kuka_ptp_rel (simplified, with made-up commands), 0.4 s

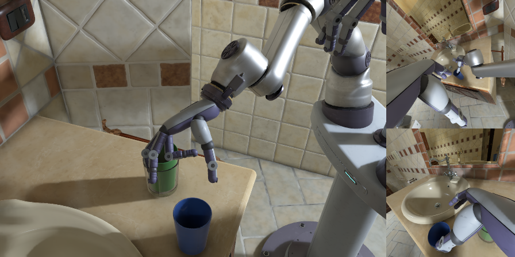R joints -38 51 77 -65 20 118, 654 205 1055, 16 69 -70, 96 -27 -4, 95, tips 16 -5 137, 28 107 138, 5 107 138, -11 31 88. L joints -54 -2 83 -44 92 51, 347 183 1297, 0 0 -100, -99 -14 0, 106, tips 17 12 136, 28 -115 137, 6 -116 138, -18 -116 134. Camera 762 684 1592, -20 -73 -65, -97 25 1

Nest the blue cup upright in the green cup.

R: PTP_REL {A1 -6.14, A2 8.15, A3 -13.61, A4 5.58, A5 16.77, A6 -5.17}
R: GRIP(95.6)
